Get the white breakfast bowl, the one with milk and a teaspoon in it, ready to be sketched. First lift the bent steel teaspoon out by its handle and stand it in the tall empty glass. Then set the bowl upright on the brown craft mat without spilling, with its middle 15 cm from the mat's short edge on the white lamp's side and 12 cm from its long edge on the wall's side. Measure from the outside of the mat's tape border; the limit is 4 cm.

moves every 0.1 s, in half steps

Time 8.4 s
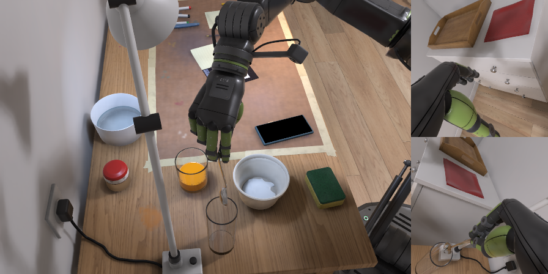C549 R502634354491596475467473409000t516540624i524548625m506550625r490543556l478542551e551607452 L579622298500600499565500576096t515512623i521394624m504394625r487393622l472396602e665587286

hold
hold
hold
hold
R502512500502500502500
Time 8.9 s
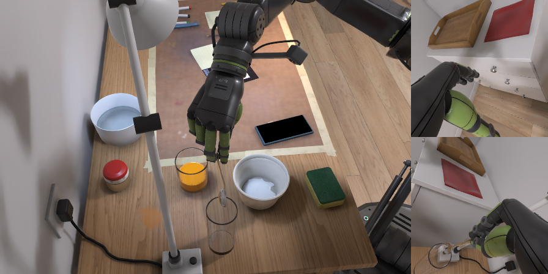C549 R501634354490596474467473410000t516540624i524548625m506550625r490543556l478542551e551607452 L579622298500600499565500576096t515512623i521394624m504394625r487393622l472396602e665587286

R502532500504500504500
R506556494508500504500
R508572488512500506500
R510578484514500506500
R512580484512500506500t499508498m500497499
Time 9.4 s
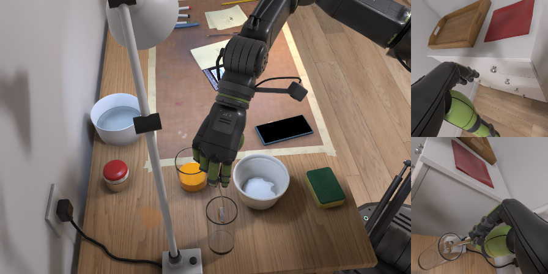C549 R502652352486598484467480408000t516540624i524548625m506550625r490543556l478542551e550607450 L579622298500600499565500576096t515512623i521394624m504394625r487393622l472396602e665587286

R510580484510500506500
R508578486510500506500
R508564490
R506548496502502502500
R504534498t499508497i498495498m500495498
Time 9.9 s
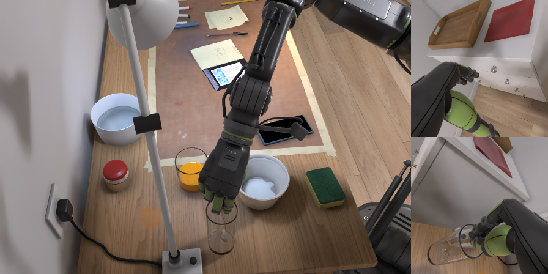C549 R503670349483598490467485407000t515540625i524548625m506551626r490543556l478542551e547605444 L579622298500600499565500576096t515512623i521394624m504394625r487393622l472396602e665587286

R504526500
R504514502
R502502500
hold
hold
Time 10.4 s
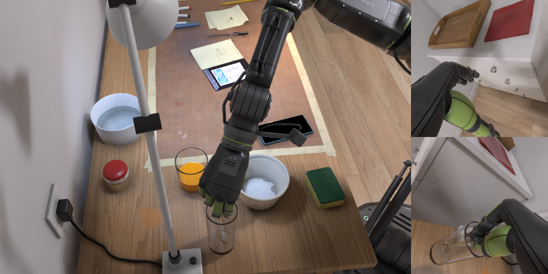C549 R503673349483598490467484407000t515540625i523548625m506550626r490543556l478542551e547605442 L579622298500600499565500576096t515512623i521394624m504394625r487393622l472396602e665587286

R502498500t499507498i499497499m500497499
R502496500t500502500i500499500m500499500
R504482500t500499500i500501500m500501500
R504466504500498500500t500497500i501505501m500503500
R510454524498492500500t500495499i501506501m500505499
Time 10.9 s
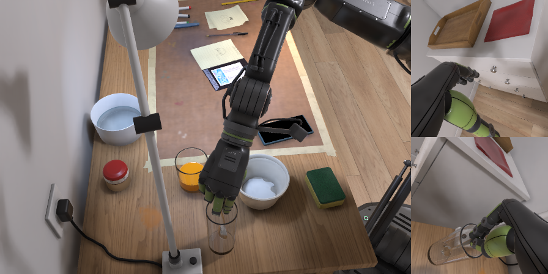C549 R503668350483598489468484406000t515537625i523548625m506552626r490543556l478542551e547605444 L579622298500600500565500576096t515512623i521394624m504394625r487393622l472396602e665587286

R519456546494484498500i501510501m500511499r500498503l500499501
R527480566488478496500i500511501m500507500r500499503l501497503
R531506576486474494500t500499500m500504500r500498507l501498505
R537522580486468492500i500505499l500499503e543682563
R539524588484466494500r500500504l500500502e554674539
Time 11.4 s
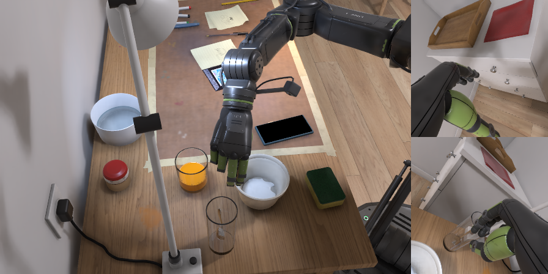C549 R511667368491596474490474404011t515534624i523559625m506560626r490541563l478539556e555637463 L579622298500600499565500576096t515512623i521394624m504394625r487393622l472396602e665587286

R539526598484466494500r500500502l500500502
R539526602484464492500r500500502
R537526598486464492500l501500502
R533526594486466492500l501500502
R529522580488472494500r500500501
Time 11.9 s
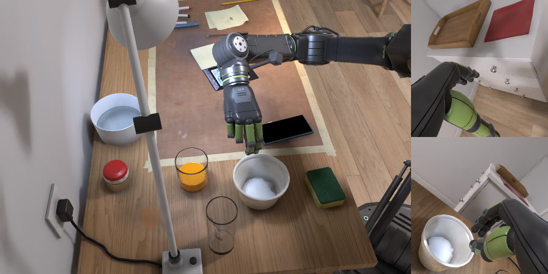C549 R520674390505592460515460410011t515534624i524560625m506560626r490541565l479539558e569666467 L579622298500600500565500576096t515512623i521394624m504394625r487393622l472396602e665587286

R521516558492480496500e520512508
R514508534498488496500
R506502514500494498500
hold
hold
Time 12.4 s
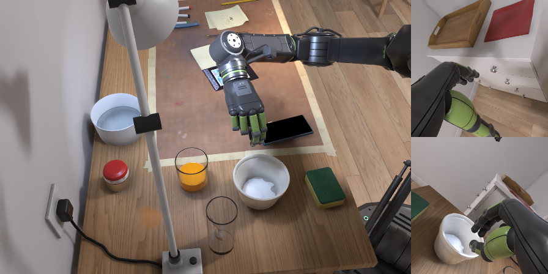C549 R523676398511590457523456413011t515534624i524560625m506560626r490541566l479539559e572668468 L579622298500600499565500576096t515512623i521394624m504394625r487393622l472396602e665587286

R502498500
R502502500498500498500t500490500i500510501m500510500
R502510500494500498500
R502522500488500496500i500508500
R502534502480500494500
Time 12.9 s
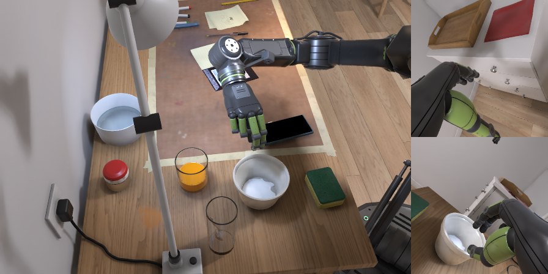C549 R523680398513586452522450416030t515524624i524569625m506570626r490541566l479539559e573670467 L579622298500600499565500576096t515512623i521394624m504394625r487393622l472396602e665587286

R502544502478500494500
R502548500480502496500
R502548496486500496500
R502544496
R502538496498500500500
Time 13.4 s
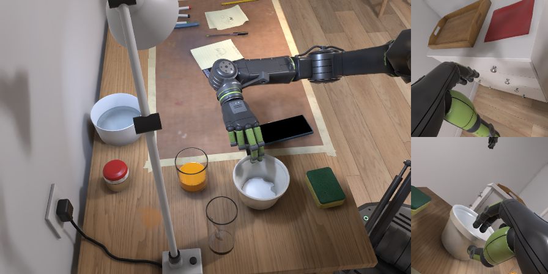C549 R523693398516579441520439424031t515524624i524570625m506570626r490541566l479539559e577678463 L579622298500600499565501576096t515512623i521394624m504394625r487393622l472396602e665587286

R502534498
R502522498
R504508500
R504500500
R502498500
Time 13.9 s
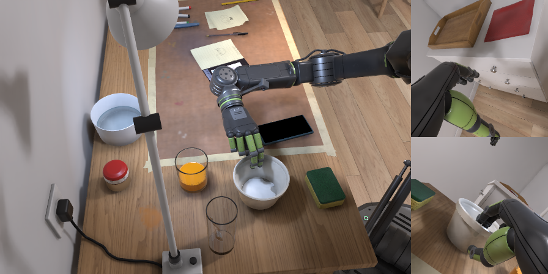C549 R523697397516579440520438424031t515524624i524570625m506570626r490541566l479539559e578680462 L579622298500600499565500576096t515512623i521394624m504394625r487393622l472396602e665587286

hold
Rt500506500i500496500m500494500
hold
Ri500496500m500494500
Rt500504500i500495500m500494499
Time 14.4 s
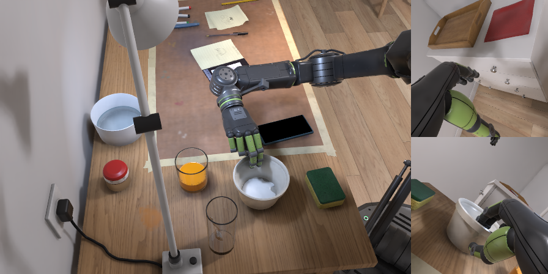C549 R523697397516579440520438424020t515530624i524565625m506564626r490541566l479539559e578680462 L579622298500600499565500576096t515512623i521394624m504394625r487393622l472396602e665587286

Rt500504500m500494500
Ri500495500m500495500
Rt500504500i500495500m500500499
Rt500504500i500499500m500501499
Rt500504500i500501500
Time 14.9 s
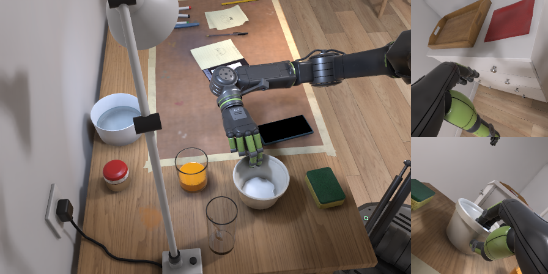C549 R523697397516579440520438424011t515535624i524561626m507561625r490541566l479539559e578680461 L579622298500600499565500576096t515512623i521394624m504394625r487393622l472396602e665587286

Rt500504500
Rt500504500
Rt500504500
Rt500504500
Rt500501500i500498500m500499500
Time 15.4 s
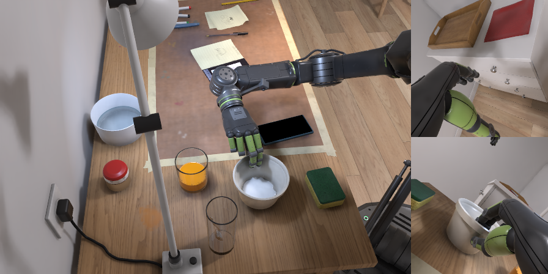C549 R523697397516579440520438424007t515540624i524562626m507562625r490541566l479539559e578680462 L579622298500600499565500576096t515512623i521394624m504394625r487393622l472396602e665587286

Rt500508497i499493498m499495498r500500499l500500499
Rt501515494i498490497m499491497r500500497l500500497
Rt502517493i498490497m499491497l501500497
Rm500492497r500500497
Rt502516493i499491497r500500497l501501498
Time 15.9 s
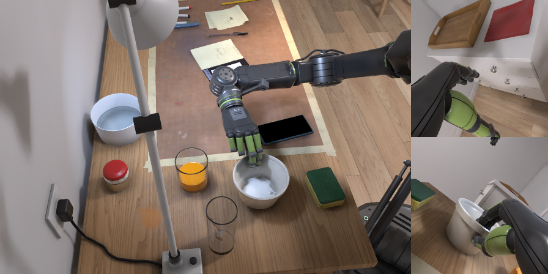C549 R523697397516579440520438424002t515543624i523560625m506559625r490541563l479539556e578680462 L579622298500600499565500576096t515512623i521394624m504394625r487393622l472396602e665587286

Rm500492496l501501498
Rt502517493i499490497r500500497l500500498
Rm499491496l500500498
Rr500501497l500500498
Rt502518492i498490496l500501498
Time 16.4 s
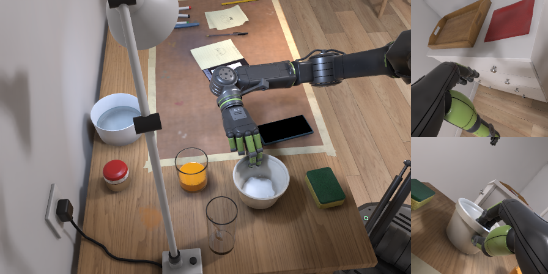C549 R523697397516579440520438424001t515543624i524559626m506559625r490541559l479540553e578680462 L579622298500600499565500576096t515512623i521394624m504394625r487393622l472396602e665587286

Rr500501497
R502494500
R502490500
R502480502r500501499l500501499e496490508
R502470504
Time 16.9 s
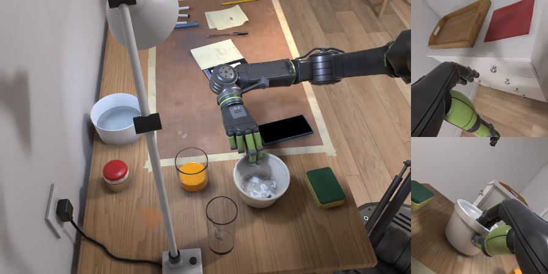C549 R523696397515579441520439424001t515543624i524559625m506559625r490542557l478541552e578680462 L579622298500600499565500576096t515512623i521394624m504394625r487393622l472396602e665587286

R502462512500504500500
R500458524500510500500
R500458540498514500500m500489494r499501499
R499462556498518500500
R497470572498524500500
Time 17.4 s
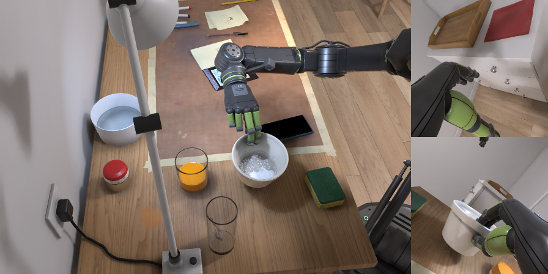C549 R522685408508579439511439422002t515543623i524559625m507560626r490543556l478542551e582678467 L579622298500600499565500576096t515512623i521394624m504394625r487393622l472396602e665587286

R493480584498530500500
R487488588498532500500e540498524
R481492588500532500500
R473494586500532500500
R465496584500534500500
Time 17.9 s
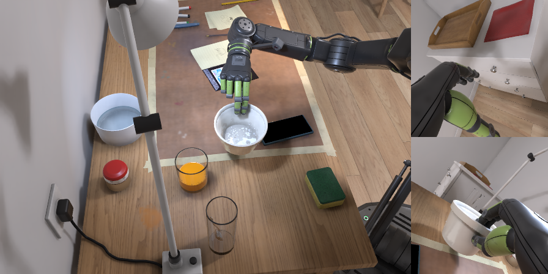C549 R516684432490579439487438422002t515543623i524559625m507560626r489543556l478542551e591677472 L579622298500600499565500576096t515512623i521394624m504394625r487393622l472396602e665587286

R455498581500534500500
R449498575500532500500e490484508
R445502569500530500500e482482506
R443506563500528502500e478482502
R449512553500526502500
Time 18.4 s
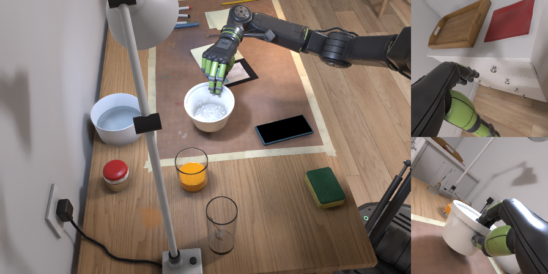C549 R501686451473579445466439429002t515543623i524559625m507560625r489543556l478542551e589674474 L579622298500600499565501576096t515512623i521394624m504394625r487393622l472396602e665587286

R459516543500522502500t503518493m498488494
R468522530500516502500
R478526520500510500500
R490526510500506500500
R498524502
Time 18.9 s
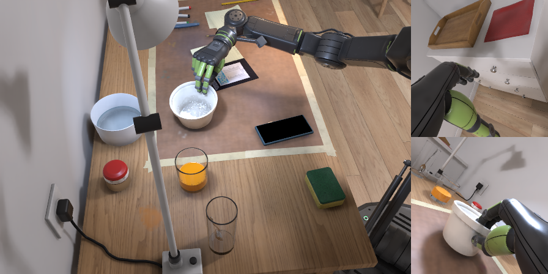C549 R494693458467579448458439433002t515543624i524559625m506560625r489543556l478542551e585673473 L579622298500600499565501576096t515512623i521394624m504394625r487393622l472396602e665587285

R502518498
R502512498
R502508500
R502504500
R502500498
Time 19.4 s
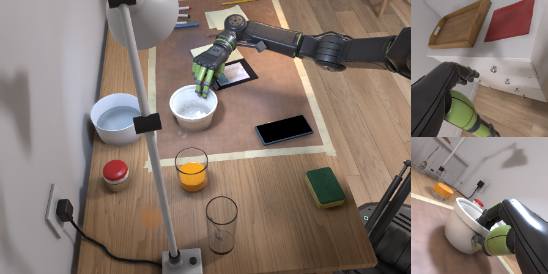C549 R494697458467579448458439433001t515543624i524559625m506559625r489543556l478542551e585674471 L579622298500600499565501576096t515512623i521394624m504394625r487393622l472396602e665587285

R502498498
hold
hold
hold
hold
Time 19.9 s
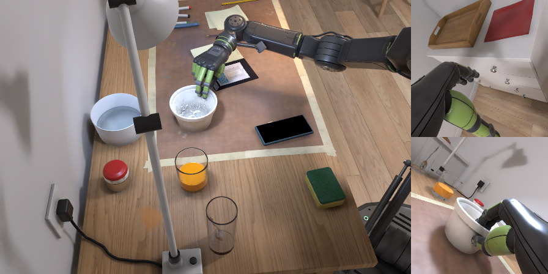C549 R494697458467579448458439433001t515543624i524559625m506559625r489543556l478542551e585674471 L579622298500600499565501576096t515512623i521394624m504394625r487393622l472396602e665587285

hold
R502496496
hold
hold
hold
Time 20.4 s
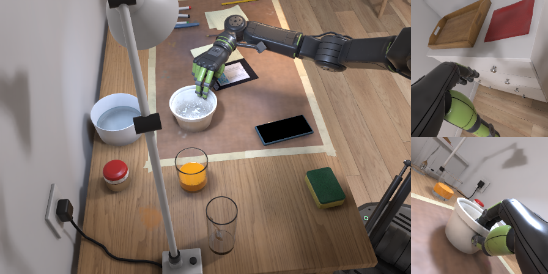C549 R494697458467579448458439433001t515543624i524559625m506559625r489543556l478542551e585674471 L579622298500600499565501576096t515512623i521394624m504394625r487393622l472396602e665587285

hold
hold
hold
R502498498t502509496i499496498m500494497
Rt499500500i500499500m500499500
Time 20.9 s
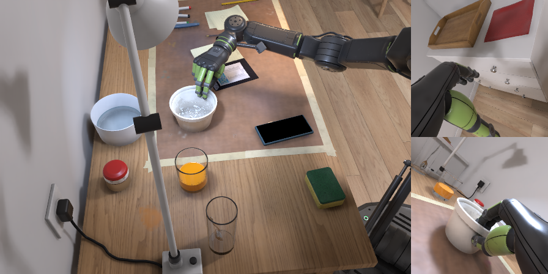C549 R494697458467579448458439433002t515542624i524559625m506559625r489543556l478542551e585675471 L579622298500600499565501576096t515512623i521394624m504394625r487393622l472396602e665587285

Rt500498500i500502500m500502500
Rt500496500i500504500m500505500
Rt500486500i500511500m500511500r500499502l500499501
Rt500480500i500514500m500513500r501496503l501497503
Rt500485500i500508500m500506500r500499505l501498505
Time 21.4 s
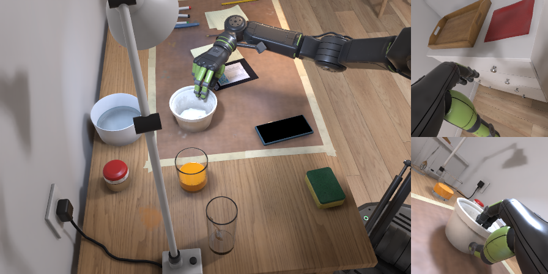C549 R494697458467579448458438433031t515526624i524572625m506571625r490540558l478539553e585675471 L579622298500600499565501576096t515512623i521394624m504394625r487393622l472396602e665587286

Rt500493500i500501500r500499504
Rr500502505
Rr500499505l500501503
R502490500t500501500
R502478502r500499503l500500502
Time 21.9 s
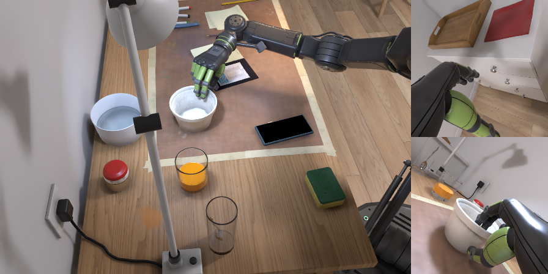C549 R494696458467579448458438433033t515523624i524570625m506571625r490540565l478540558e585674471 L579622298500600499565501576096t515512623i521394624m504394625r487393622l472396602e665587286

R504458504l500500501
R508438508
R516424520l501500501
R524420534e510466528
R529424542
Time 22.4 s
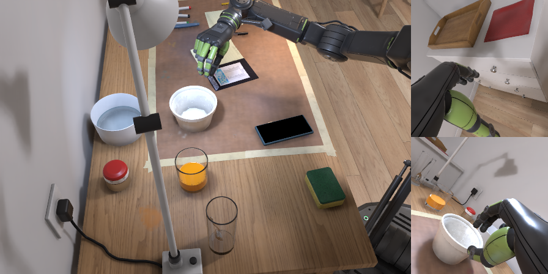C549 R498678464467579448458439433032t515523624i524570625m506571625r490540566l479540559e587669476 L579622298500600499565501576096t515512623i521394624m504394625r487393622l472396602e665587286

R531434544l500499501
R526446538
R518462526
R510478514
R506490504
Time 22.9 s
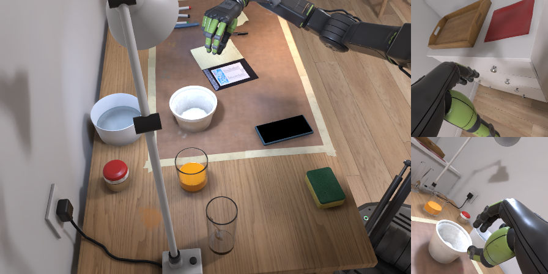C549 R502668472467579448458438433032t515523624i524570625m506571625r490540566l479539560e588663480 L579622298500600499565501576096t515512623i521394624m504394625r487393622l472396602e665587286

hold
hold
R500498498
hold
hold
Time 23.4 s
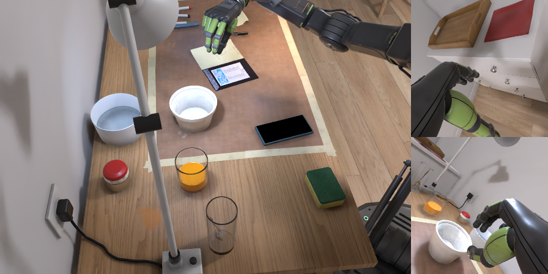C549 R502668472467579448458438433032t515523624i524570625m506571625r490540566l479539560e588663480 L579622298500600499565501576096t515512623i521394624m504394625r487393622l472396602e665587286

hold
hold
hold
hold
hold
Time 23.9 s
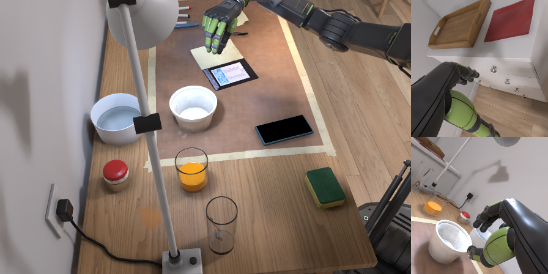C549 R502668472467579448458438433032t515523624i524570625m506571625r490540566l479539560e588663480 L579622298500600499565501576096t515512623i521394624m504394625r487393622l472396602e665587286

hold
hold
hold
hold
hold
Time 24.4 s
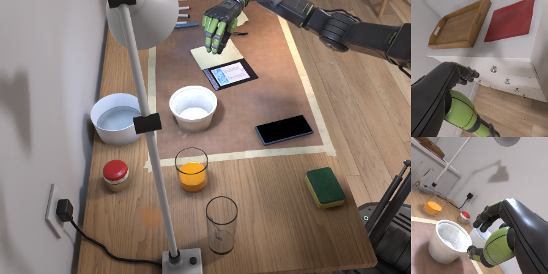C549 R502668472467579448458438433032t515523624i524570625m506571625r490540566l479539560e588663480 L579622298500600499565501576096t515512623i521394624m504394625r487393622l472396602e665587286

done
